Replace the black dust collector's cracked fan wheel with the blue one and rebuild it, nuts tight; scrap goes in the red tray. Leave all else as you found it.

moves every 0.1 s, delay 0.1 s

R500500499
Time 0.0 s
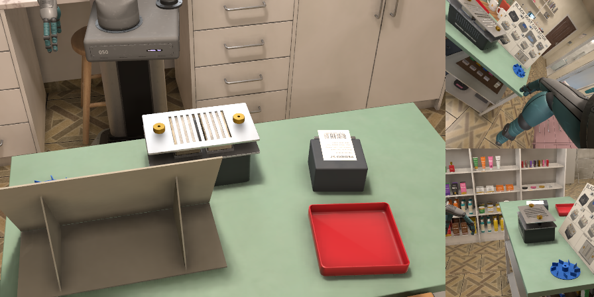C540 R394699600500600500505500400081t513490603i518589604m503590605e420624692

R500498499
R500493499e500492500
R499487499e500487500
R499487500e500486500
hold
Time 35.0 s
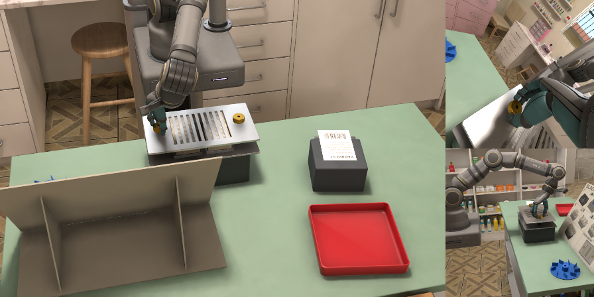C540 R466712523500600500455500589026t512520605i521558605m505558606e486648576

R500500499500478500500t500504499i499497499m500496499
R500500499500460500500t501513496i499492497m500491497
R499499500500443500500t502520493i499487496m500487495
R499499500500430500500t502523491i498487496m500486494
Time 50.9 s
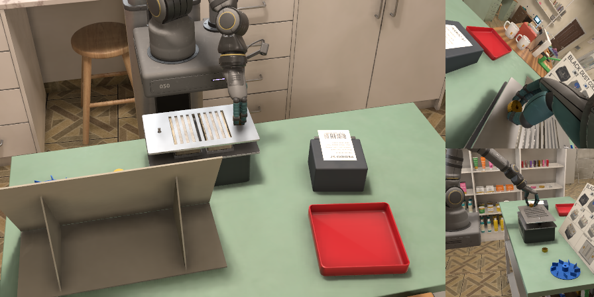C540 R512713532500600501507501400020t513522604i521555606m505555605e477621614

R499500500500470500500
R498500499500471500500t502523492i498486495
R498500499500471499500
R498500499500470499500
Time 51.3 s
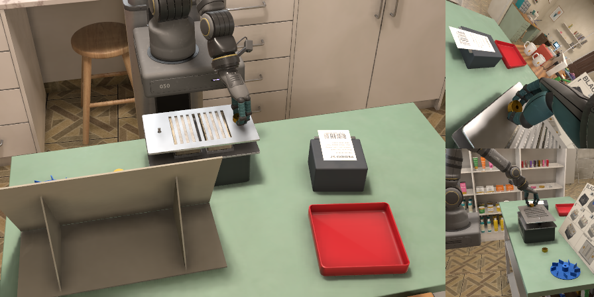C540 R512713532499600500537500407020t513523604i521555606m505556605e474621613

R499500499501470499500
R499499499501469499500e480505482
R499499499501463499500
R500499499501449498500
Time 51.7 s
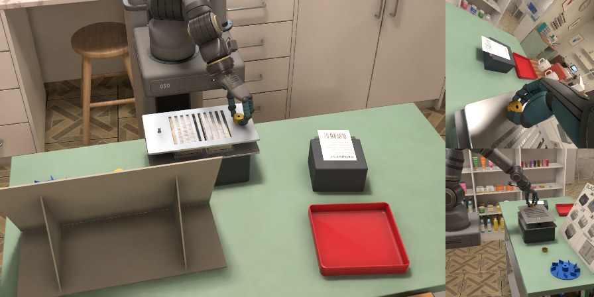C540 R512713532498600500568501427020t513523604i521555606m505555605e469622610

R500499499501435498500
R500499499501425498500
R499499499501421498500
R499499499501420499500
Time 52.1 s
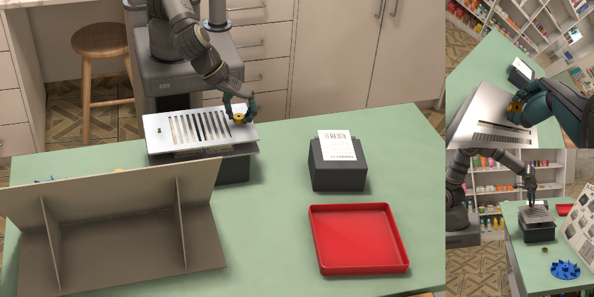C540 R512713532499600499599501487020t513522604i521554605m505555605e460627597

R498500499501419500500
R498500499501419500500
R498500499501420500500
R498500499501420501500
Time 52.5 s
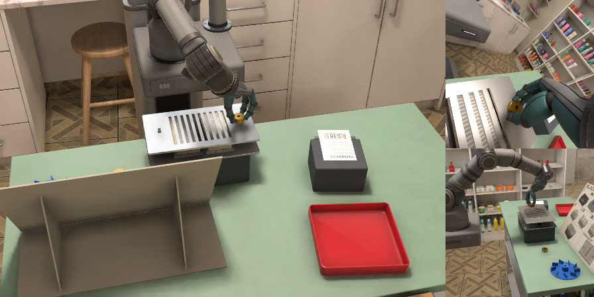C540 R512713532500600499572501569020t514522605i521554605m505554605e459641580

R499500499502429501500
R499499499502452501500
R499499499502475501500
hold
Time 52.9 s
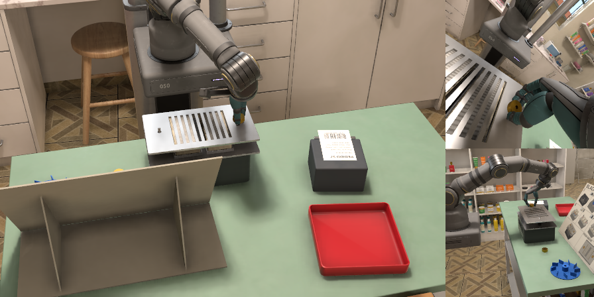C540 R512713532500600500510500600020t513522604i521554605m504554605e471653570

hold
hold
R499500499500501500500t500521493i497488496m500491496
R499500499500504500500t500509498i499495499m500496499
R499500499500514500500t500499500i500501500m500501500
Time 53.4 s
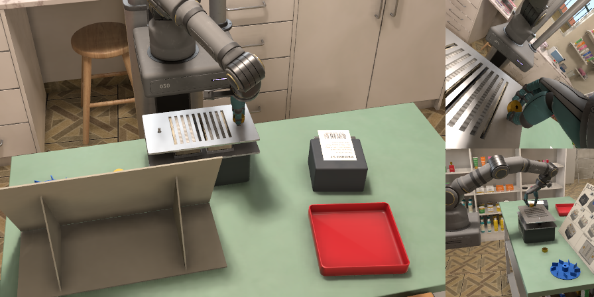C540 R512713532500600500505500600020t513522604i521554605m504555605e472654570

R499500499500526500500
R499500499500544500500t500498500i500501500m500501500
R499499500500559500500t501498500i500502500m500501500
R499499500501570499500t501496500i500504500m500504500
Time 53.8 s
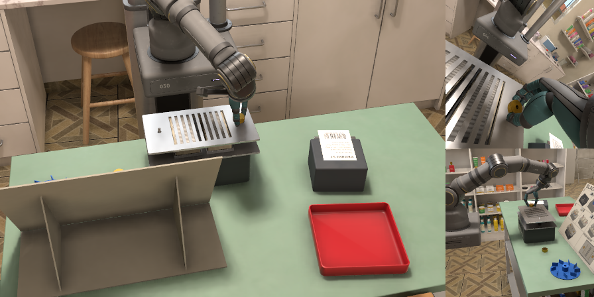C540 R512713532500600499527501596024t513520605i522556606m505557606e468652571

R499498500501576499500t500495500i499508499m500507499
R499499500501578499500i499506500m501505500
R499499500501579499500t499498500i499503500
R499500500500579499500i499500500
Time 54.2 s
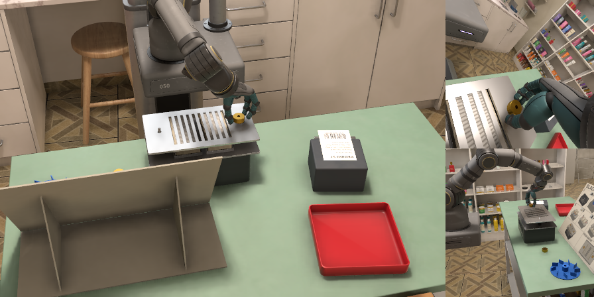C540 R513713532499600499587501549035t513516605i521563605m505563605e458639582

R498500499500579499500
R497500499500579500500
R497500499500576500500
R497500500499564499500
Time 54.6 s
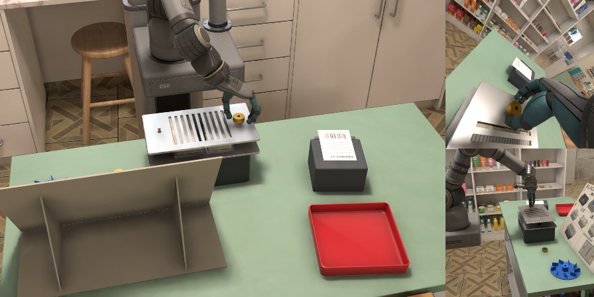C540 R513713532499600500594501466036t513515605i520563605m506563606e460626599

R499499500499550499500
R499498500499538499500
R501498499499533499500
R501498499499531499500
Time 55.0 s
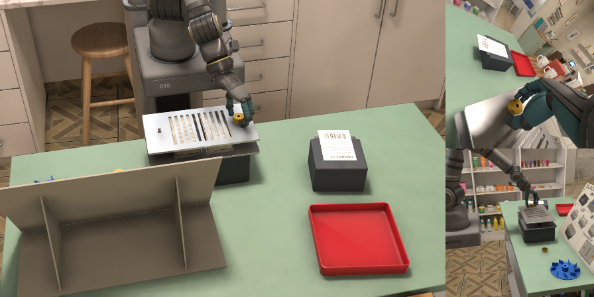C540 R512714532499600501557502418036t513515605i520563605m506563606e469622610

R501498499499532499500
R500498499499533499500e518499509
R500498498499535500500
R500498498499535500500
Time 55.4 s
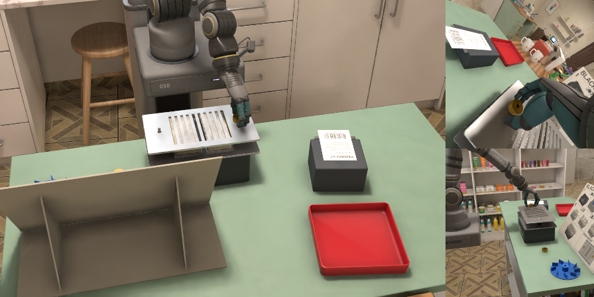C540 R512714532500600501525501403036t513515605i520563605m506563606e475621614

R500498498499543501500
R499498498499555501500e530509493
R499498498499567501500
R500499499498574501500
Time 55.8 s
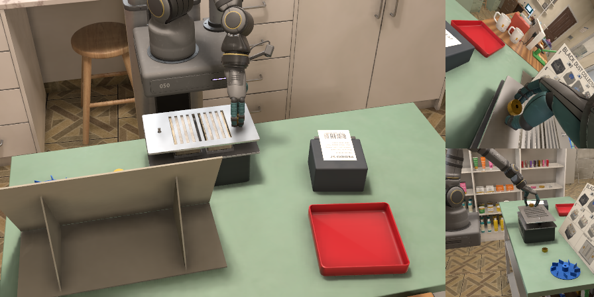C540 R512713532500600501481501402036t513515605i520563605m506563606e481622613

R500499500499577501500
R501500501499577500500
R501501502500577500500
R501502502501577500500
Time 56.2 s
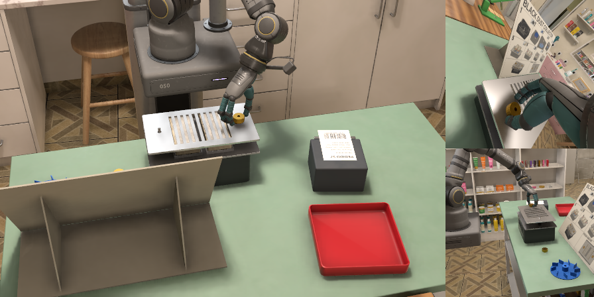C540 R512713531500600499415500447036t513515605i520563605m506563606e495629606

R501502502501578500500
R501502501501578499500
R501501501501565499500
R500501501502541499500
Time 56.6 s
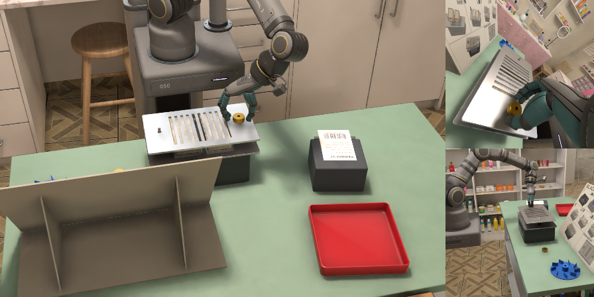C540 R512713531499600498404500529036t513515605i520563605m506563606e504642594

R500501500502520499500
R499500500
hold
hold
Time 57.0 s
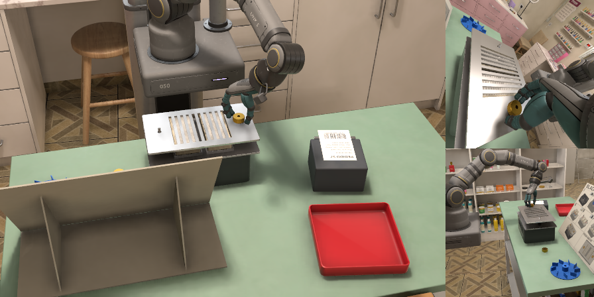C540 R512713532499600500421500561036t513515605i520563605m506563606e504648588

R499500500500499500500t500503500i500497500m500497500
R500500500500498500500t500509500i500492500m500491500
R500500500500497500500t500511500i500490500m500494500
R500500500500496499500t500505500i500495500m500494500
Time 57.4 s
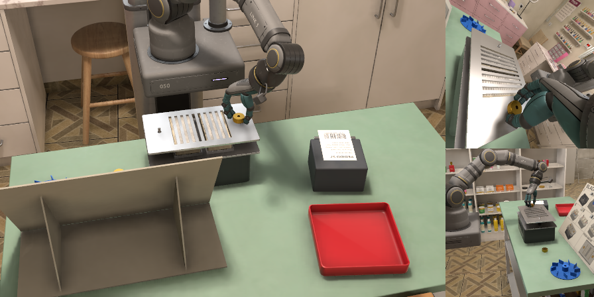C540 R512713532500600500421500561030t513518605i520560605m506560606e504648587

R499500500500489500500t500501499i500500499m500498499
R499500500500478500500t501509497i499496498m500494497
R499500500500460500500t501519494i499491497m499490496
R499499499500443500500t501521493i499490497
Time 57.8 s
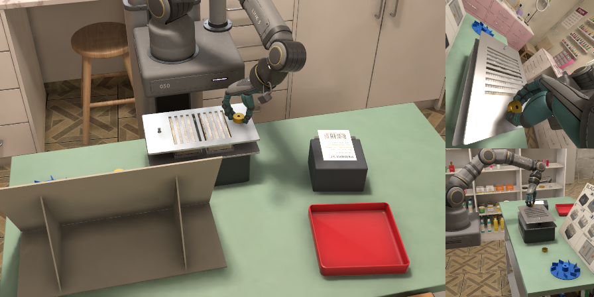C540 R512713532500600500412500548022t514521604i520556605m505556605e505647589

R499499499500431500500t500516495i499493498m500492497
R499498500500425500500
R499498500500423500500t501517495i499493499
R499499500500422500500t501520494i499492498m500491497
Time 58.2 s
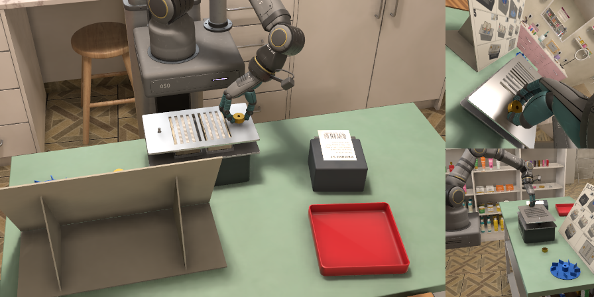C540 R512713531500600500403500477021t513522604i520555604m505556605e502636600

R499499500500422500500t502523492i499491497m499490496
R500499500500423500500t502524491
R500499500500427500500
R499499501500432500500
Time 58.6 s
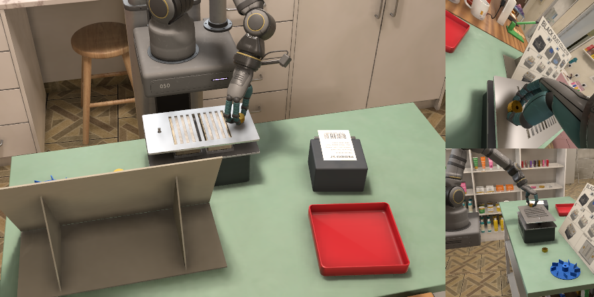C540 R512713531500600501453501412020t514522604i520555604m505555605e489625611

R499499500500441500500
R499499500499452499500t500522492i498490497m500489496
R499499499499462499500
R499499499499468499500
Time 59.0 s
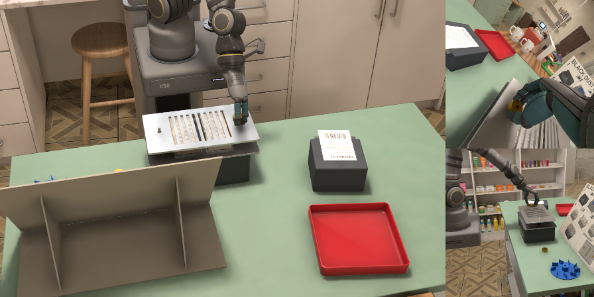C540 R512713532500600501516501401020t513524604i520556605m504556605e478621615

R498499498500471500500e483500491
R498499498500471500500
R498499498500468499500
R499499498501465498500
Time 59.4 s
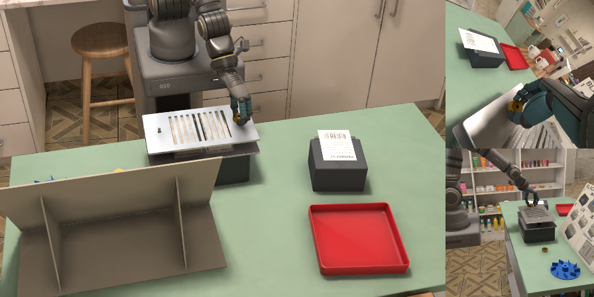C540 R512713532498600500547501412020t514524604i520556605m504556605e473621613

R499499498501463498500
R500499498501458498500
R500499498501447498500
R500498498501436498500
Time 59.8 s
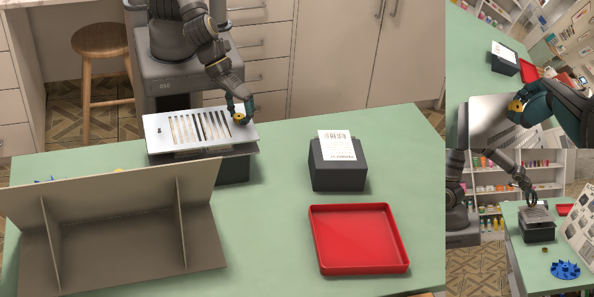C540 R512713532498600500575501434020t514524604i520556605m504556605e468622608

R500498498501428498500
R500499498501424498500
R499499499502423499500
R499499499502423499500
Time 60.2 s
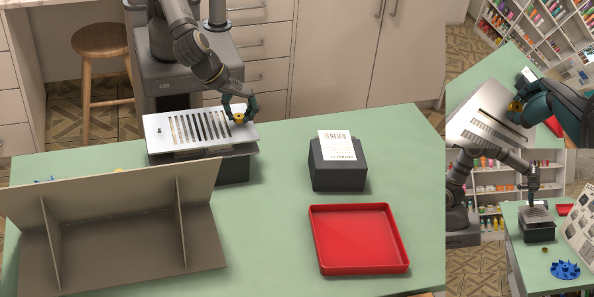C540 R512713532499600499599501513020t514522604i520555605m504555605e461630593

R499499499502423500500t499523492
R499499499501423500500
R499499499501423501500
R500499499502430501500
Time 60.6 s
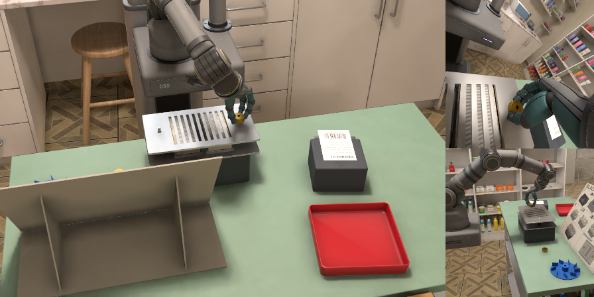C540 R512713532500600499564501577020t513522604i520555605m504555605e464643577

R500499499502451501500
hold
hold
hold
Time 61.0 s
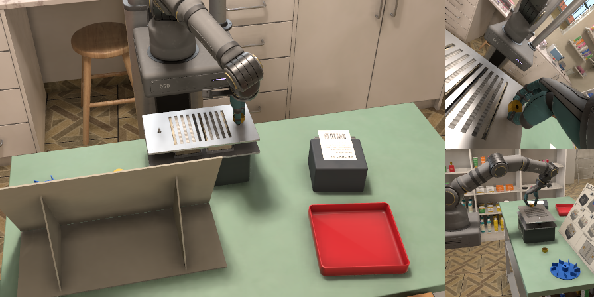C540 R512713532500600499506501600020t513523604i520555605m504556605e474652571

hold
Rt499520494m500490496
R500499500501504500500t499509498i499496499m501495498
R500499500501514500500t500499500i500501500m500501500
R500499500500527500500
